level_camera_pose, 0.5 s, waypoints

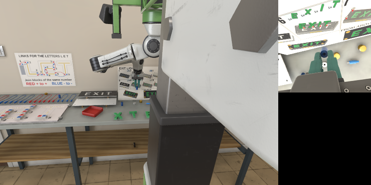R -9 404 1205, -2 98 21, 100 1 4, 15. Base. Camera 537, 1 36 93, 100 -2 0
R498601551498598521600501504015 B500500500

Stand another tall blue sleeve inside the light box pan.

R498601551498598521600501504000 B500469500
